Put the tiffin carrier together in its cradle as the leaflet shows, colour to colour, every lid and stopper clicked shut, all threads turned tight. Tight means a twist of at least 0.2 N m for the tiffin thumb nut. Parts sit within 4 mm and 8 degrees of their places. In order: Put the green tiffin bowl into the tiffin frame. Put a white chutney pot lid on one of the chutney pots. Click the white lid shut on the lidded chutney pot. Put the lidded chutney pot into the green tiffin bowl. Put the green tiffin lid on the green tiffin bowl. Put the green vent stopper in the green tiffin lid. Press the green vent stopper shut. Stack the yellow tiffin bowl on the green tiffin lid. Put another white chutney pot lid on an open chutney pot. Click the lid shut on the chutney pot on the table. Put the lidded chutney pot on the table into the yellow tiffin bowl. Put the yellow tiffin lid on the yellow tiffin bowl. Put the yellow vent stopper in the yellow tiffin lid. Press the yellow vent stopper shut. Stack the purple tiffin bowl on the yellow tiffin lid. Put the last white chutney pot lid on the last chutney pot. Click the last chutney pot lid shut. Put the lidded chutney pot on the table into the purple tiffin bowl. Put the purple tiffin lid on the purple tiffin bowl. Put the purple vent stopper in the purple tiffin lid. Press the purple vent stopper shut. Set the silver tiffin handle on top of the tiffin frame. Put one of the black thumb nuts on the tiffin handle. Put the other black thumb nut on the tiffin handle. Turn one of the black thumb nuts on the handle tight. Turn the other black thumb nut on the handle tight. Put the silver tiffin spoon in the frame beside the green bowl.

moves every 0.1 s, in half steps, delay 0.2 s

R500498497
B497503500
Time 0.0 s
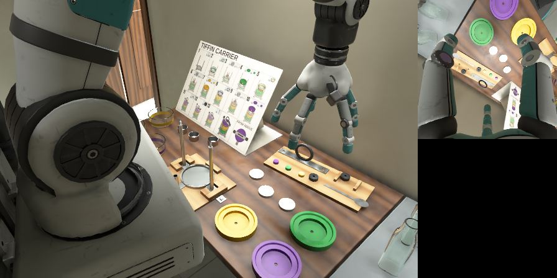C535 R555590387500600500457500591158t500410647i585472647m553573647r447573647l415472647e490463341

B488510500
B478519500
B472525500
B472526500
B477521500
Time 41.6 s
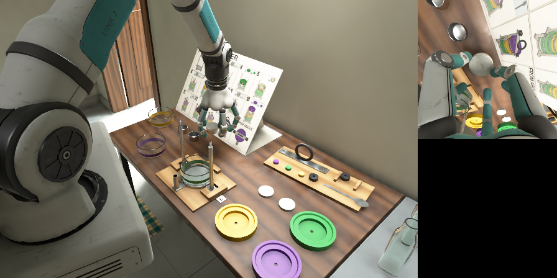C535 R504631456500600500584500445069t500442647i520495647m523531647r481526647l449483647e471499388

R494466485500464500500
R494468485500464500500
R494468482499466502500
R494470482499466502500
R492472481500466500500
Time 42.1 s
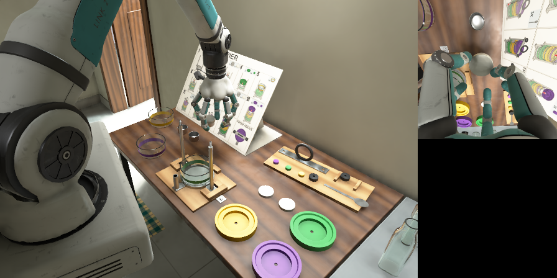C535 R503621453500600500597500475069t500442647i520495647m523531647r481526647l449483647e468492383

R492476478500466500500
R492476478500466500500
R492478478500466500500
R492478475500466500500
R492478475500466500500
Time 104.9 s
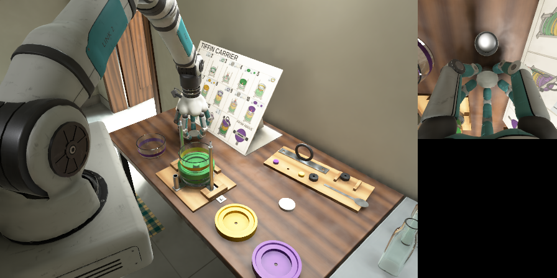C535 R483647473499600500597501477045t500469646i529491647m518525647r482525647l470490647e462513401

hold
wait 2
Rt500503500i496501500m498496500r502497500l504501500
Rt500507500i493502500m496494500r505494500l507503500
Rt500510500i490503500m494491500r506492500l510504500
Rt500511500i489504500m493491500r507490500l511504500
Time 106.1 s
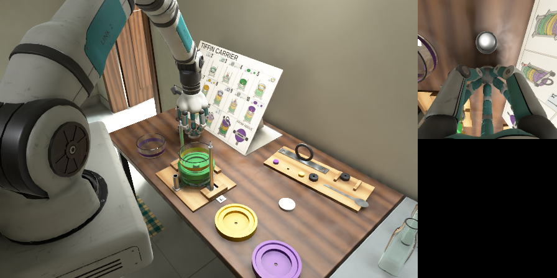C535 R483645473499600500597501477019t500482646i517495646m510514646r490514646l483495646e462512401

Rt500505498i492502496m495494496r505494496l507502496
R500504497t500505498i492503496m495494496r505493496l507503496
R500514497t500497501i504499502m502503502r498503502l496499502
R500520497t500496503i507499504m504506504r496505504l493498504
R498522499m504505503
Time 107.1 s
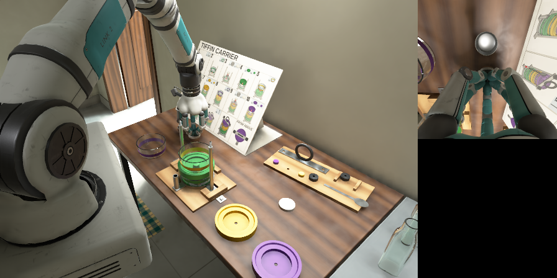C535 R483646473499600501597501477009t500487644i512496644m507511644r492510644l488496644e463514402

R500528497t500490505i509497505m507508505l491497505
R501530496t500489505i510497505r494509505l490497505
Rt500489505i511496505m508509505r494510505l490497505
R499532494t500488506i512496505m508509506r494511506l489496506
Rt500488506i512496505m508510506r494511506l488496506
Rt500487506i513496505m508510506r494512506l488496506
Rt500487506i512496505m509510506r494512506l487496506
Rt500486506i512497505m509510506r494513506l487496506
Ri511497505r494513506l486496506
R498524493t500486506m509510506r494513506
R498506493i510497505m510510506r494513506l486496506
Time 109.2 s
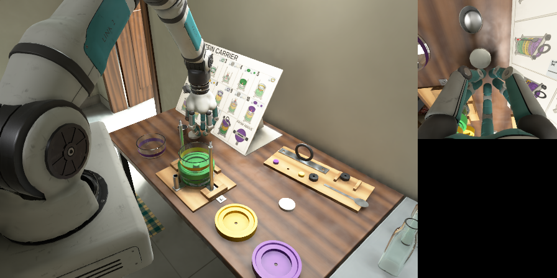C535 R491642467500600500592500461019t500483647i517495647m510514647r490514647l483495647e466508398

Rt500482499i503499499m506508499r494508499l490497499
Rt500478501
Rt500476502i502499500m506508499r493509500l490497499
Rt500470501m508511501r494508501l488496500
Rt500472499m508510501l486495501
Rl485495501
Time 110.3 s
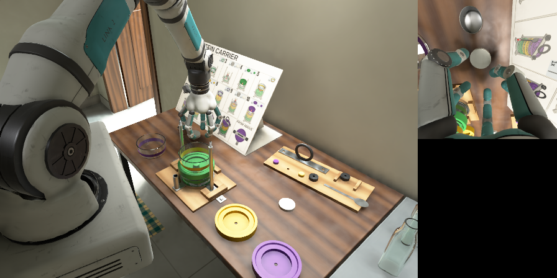C535 R491642467500600500592500461074t500435647i519494647m523531646r481526647l453485647e466508397

R498508499
R498520499
R498526499
R498524499
R500514497
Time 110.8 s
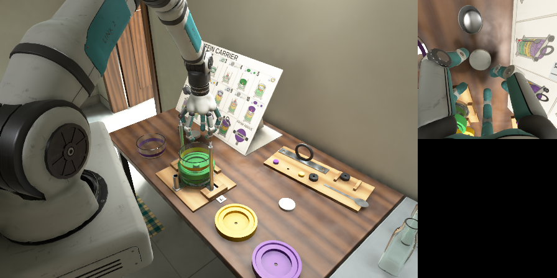C535 R491645467500600500592500461075t500435647i519494647m523531646r481526647l450484647e466511399

hold
hold
hold
R498498499t500504500
hold
hold
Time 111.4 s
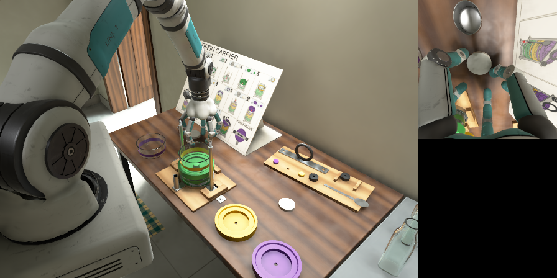C535 R491648467500600500592500461075t500435647i519494647m523531646r481526647l450484647e466512400

Rt500504500
Rt500504500
Rt500504500
Rt500504500i500499500
Rt500504500
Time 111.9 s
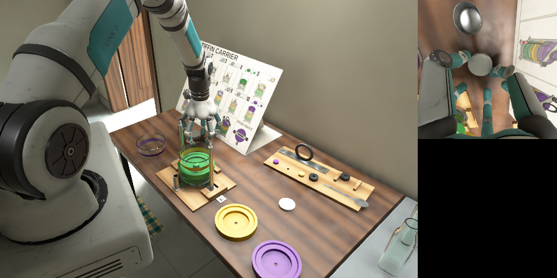C535 R491648467500600500592500461071t500440647i519495647m523531646r481526647l450484647e466512400

hold
Ri500498500
hold
hold
R500482497
R500464497
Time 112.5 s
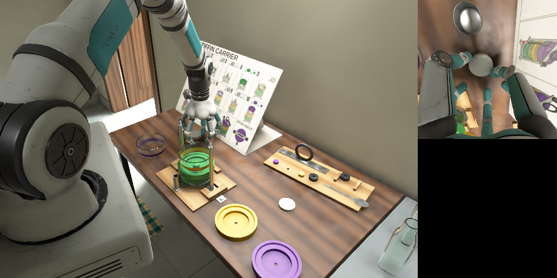C535 R491648467500600500592500461070t500442647i520495647m523531646r481526647l450484647e466512400

R500444497500494500500
R498432496500486500500
R498424499500478500500
R498422499500470500500
R498426496500464500500
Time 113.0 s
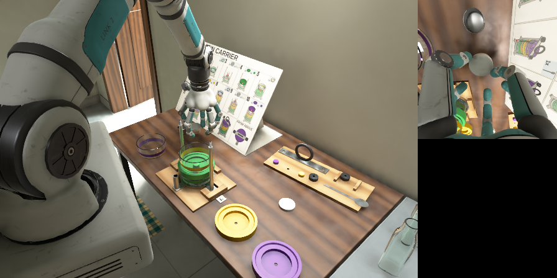C535 R491635467500600500595500468070t500442647i520495647m523531646r481526647l450484647e465503395

R499434492500464500500
R500440487500464500500
R501446483499464502500
R501450477497464500500
R500454472498466499500
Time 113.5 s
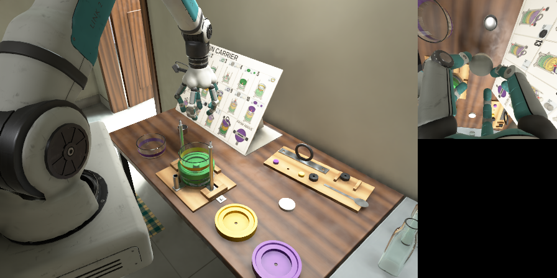C535 R491618466500600500600500501070t500442647i520495647m523531646r481526647l450484647e462493387

R499458466500466500500
R501462464500464500500
R502466460500464500500
R501470454500466500500
R501476452500466500500
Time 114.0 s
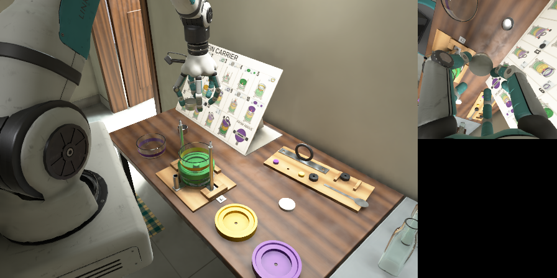C535 R491607458500600500594500534070t500442647i520495647m523531646r481526647l450484647e460484378

R501480449500464500500
R502480447500464500500
R502480444499464502500
R501482442497466500500
R501482439498466499500
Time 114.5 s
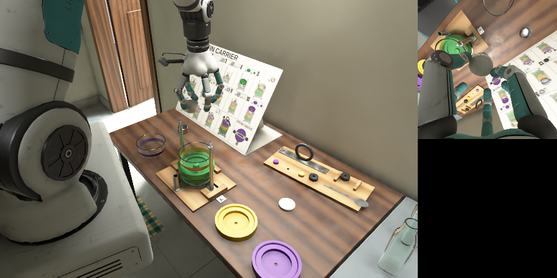C535 R491601444500600501578499563070t500442647i520495647m523531646r481526647l450484647e458477367

R502482434500466500500
R502486432500470500500
R500498446500478500500
R501506464500486500500
R500506482
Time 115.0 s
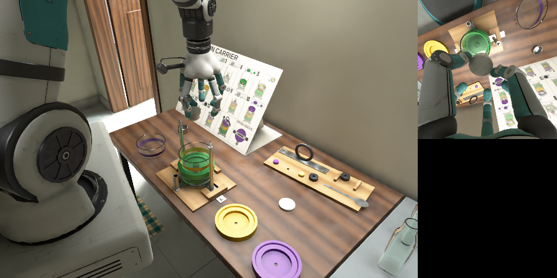C535 R492597427500600501554499584070t500442647i520495647m523531646r481526647l450484647e456471356

R501500493497498500500
R500498497
R498498499500500500500
hold
hold
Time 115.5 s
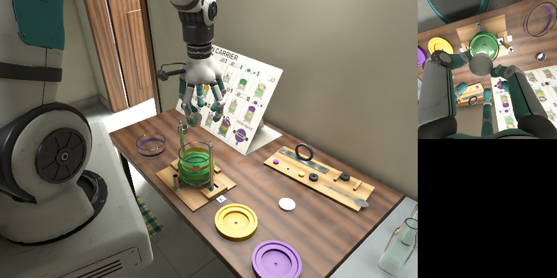C535 R492598425500600500551500586070t500442647i520495647m523531646r481526647l450484647e456470355

hold
hold
hold
R500510497
R500526500
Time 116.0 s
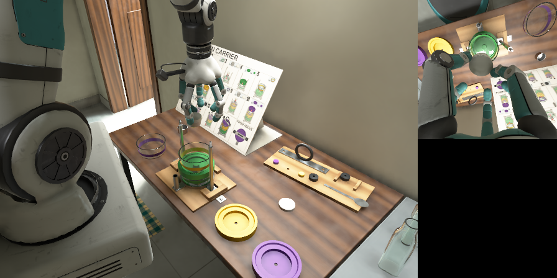C535 R492598425500600500551500586070t500442647i520495647m523531646r481526647l450484647e456470355

R500542500
R500554500
R500570497
R500580497
R500578497
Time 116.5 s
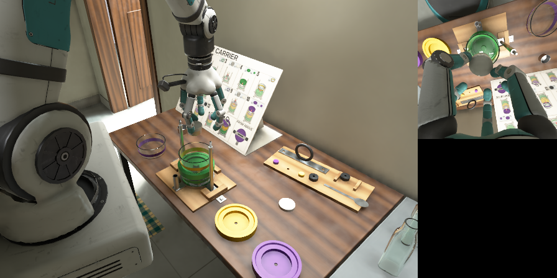C535 R492609425500600500551500586070t500442647i520495647m523531646r481526647l450484647e460475363

R498568499
R500552497
R500540497
R500528497
R497518497
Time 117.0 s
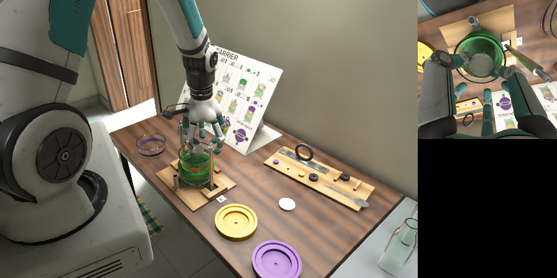C535 R492629425500600500551500586070t500442647i520495647m523531646r481526647l450484647e465483374

R498508499
hold
R500498497
hold
Rt500497500
hold
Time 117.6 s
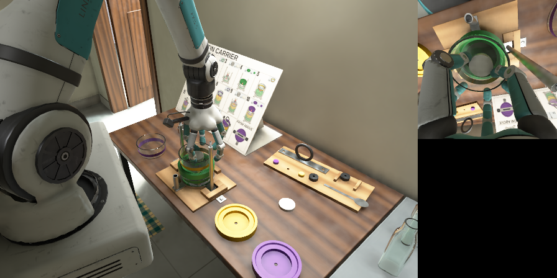C535 R492632425500600500551500586070t500442647i520495647m523531646r481526647l450484647e466484375

Rt500497500
Rt500497500
Rt500497500
Rt500497500
Rt500497500
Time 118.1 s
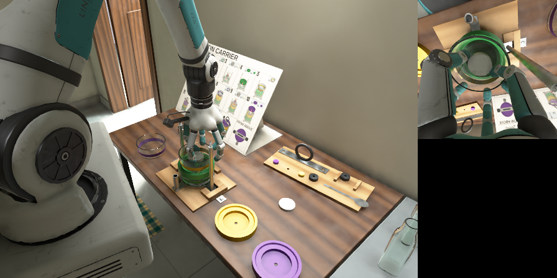C535 R492632425500600500551500586073t500437647i519493647m523531646r481526647l450484647e466484375

hold
Rt500498500
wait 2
R500484497
R500468497
R500448497
R498430499
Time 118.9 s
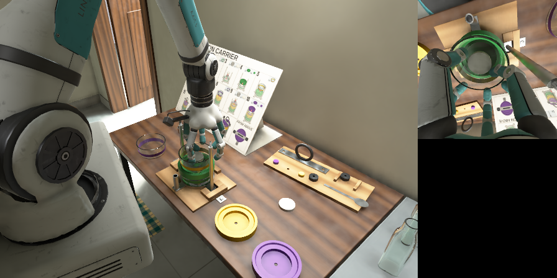C535 R492627425500600500551500586075t500434647i519493647m523531646r481526647l450484647e465482373

R498416499t500501500
R500410497
R500412497
R500420497
R498438499
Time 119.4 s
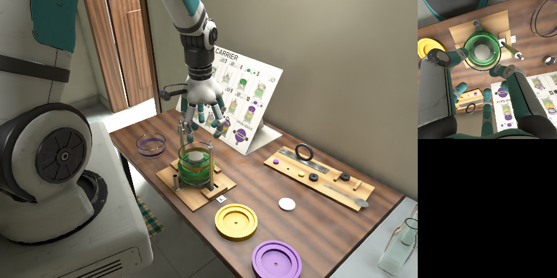C535 R492605425500600500551500586075t500434647i519493647m523531646r481526647l450484647e458473360

R498458499
R500478497
R500492497
hold
hold
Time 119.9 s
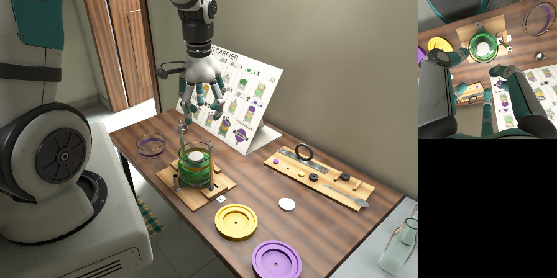C535 R492597425500600500551500586075t500434647i519493647m523531646r481526647l450484647e455470355

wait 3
R506500479t500512500i532490500m509512500r488517500l499500500
R514504457500498500500t500508500i535489500m511515500r485520500l496499500
R526506431500494500500t500503500i534490499m512516500r485520500l493498500
R532510413500492500500t500494500i522493499m509513500r489515500l490497500
R537512401500492500500t500490500i515495500m508511500r492512500l489496500
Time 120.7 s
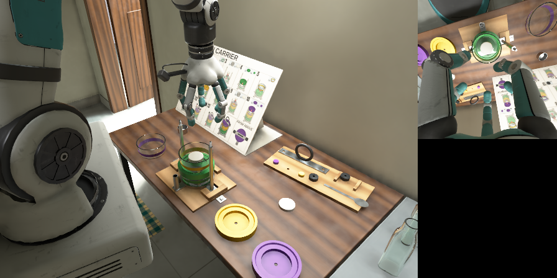C535 R494598420500600500550500587090t500443647i545485648m530542647r471540647l448483647e456469351

R537512398500490500500i510497500r494508500l491497500
R537514398498490499500
R538520399498488499500
R536536405498488499500
R533552416498488499500
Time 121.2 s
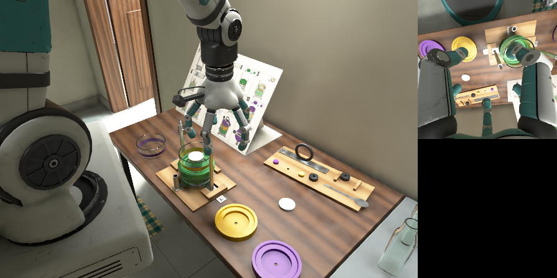C535 R505603390499600500541500591119t500433647i564479647m539554647r460555647l436479647e456466341

R525574435498488499500
R515592456500490500500
R508600478500492500500
R502598491500492497500
R498578496500494497500
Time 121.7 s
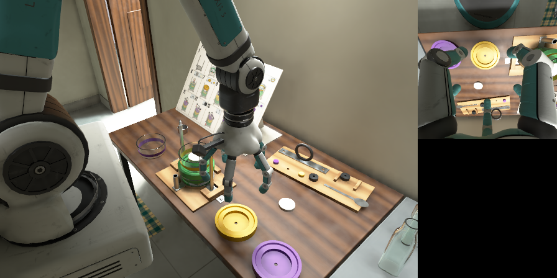C535 R511621376499600500532500595119t500432647i564479647m539554647r460555647l435479647e471472347

R498552496
R500524497
hold
hold
hold
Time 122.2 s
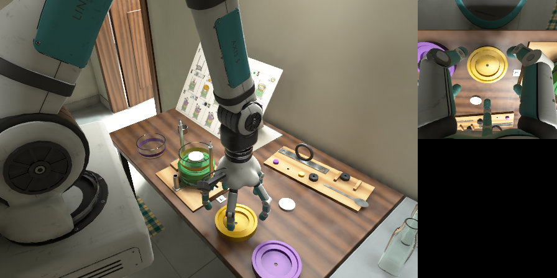C535 R511637375500600500529500596119t500432647i564479647m539554647r460555647l435479647e481479354

hold
hold
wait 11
R500514497
R500532497
R498548499
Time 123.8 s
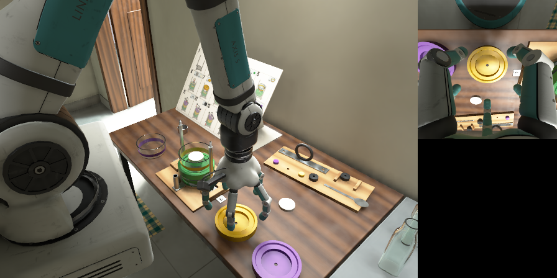C535 R511638375500600500529500596119t500432647i564479647m539554647r460555647l435479647e482480355

R498558499
R500552497500498500500
R500538497
R498518496
hold
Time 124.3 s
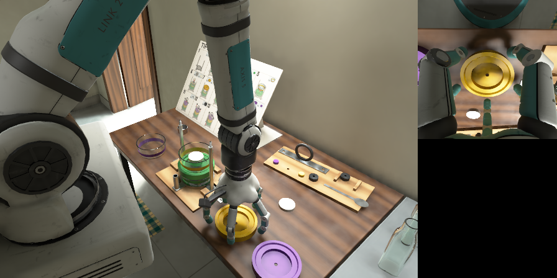C535 R511652375500600500528501596119t500432647i564479647m539554647r460555647l435479647e491490361

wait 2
Rt500503500i499500500m499499500l501500500
Rt500507500i496501500m497496500r502497500l504501500
Rt500510500i493502500m495493500r504494500l508503500
Rt500510500i490503500m494491500r506491500l510504500
Rt500507500i491503500m497496500r506491500l510503500
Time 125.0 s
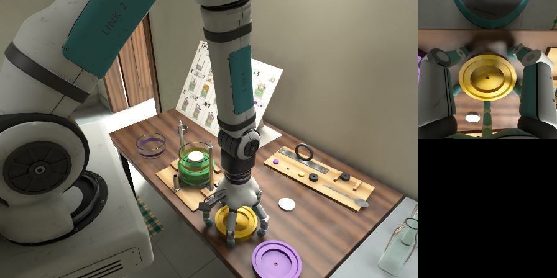C535 R511652375500600500528500596114t500437647i562480647m538553647r461554647l437479647e492490361

Rt500494500i496501500m501501500r500501500l500500499
Rt500498500i495502500m496495500r503496500l505502500
Rt500506499i486505498m490486498r509488498l514505498
Rt500515498i476508496m485479496r515479496l525508496
Rt500515499i475509496m484479496r516479496l526509496
Rt500514499
Ri476509496
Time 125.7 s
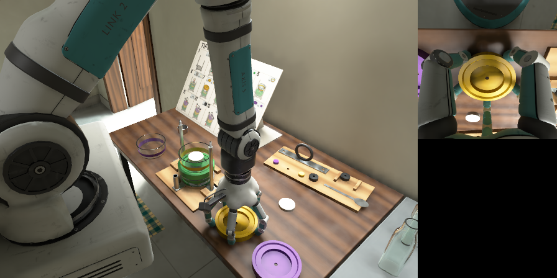C535 R511652375500600500528500596103t500441647i556481647m535548646r464548647l444481646e492490361

hold
Rr516481496
hold
R498496499
R498480499
R498460499
R500434497
R500414497
R500402497
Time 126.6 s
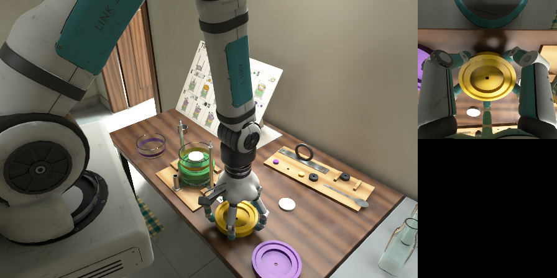C535 R511644375500600500528500596103t500441647i556481647m535548646r464548647l444481646e486484358

R498398499
R498396499
R497396500
R492400509
R485406524
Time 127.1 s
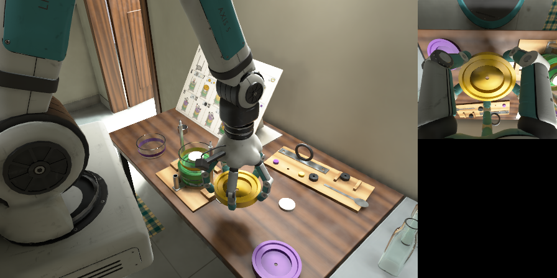C535 R511614376500600500528500596103t500441647i556481647m535548646r464548647l444481646e465469343

R473424545
R462446565
R454472579
R450492586
R449504588
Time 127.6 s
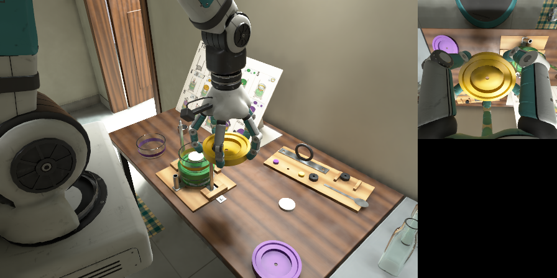C535 R501599392501600499528501596103t500441647i556481647m535548646r464548647l444481646e452465337

R449508588i476510495m483481496
R450510583
R454508576
R465506559
R476504542
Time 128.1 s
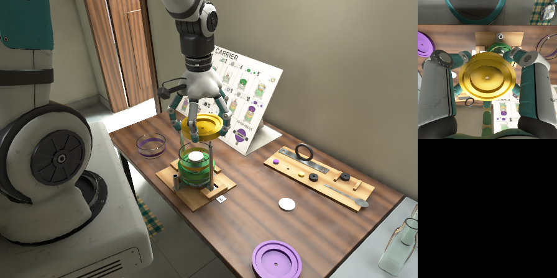C535 R489601415500600499528501596103t500441647i556481647m535548646r464548647l444481646e453468349

R486502520
hold
R500498497502500501500r517481496l524510495
hold
hold
